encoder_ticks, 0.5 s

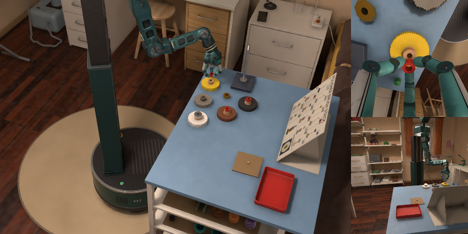R joints -12 5 96 -32 -77 -126, 454 20 82, 0 0 -100, -74 67 0, 18, tips 0 -18 152, 14 8 152, -15 9 152. Torso joints 763. Base. Camera 2 -1736 1545, 10 70 -70, 99 -14 1
1914,2107,3141,1684,1170,619,18,0,-18,152,14,8,152,-15,9,152,763,0,0,2048

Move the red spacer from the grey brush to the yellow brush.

1916,2102,3077,1674,1228,657,3,0,-10,149,4,0,147,-4,1,146,763,0,0,2048
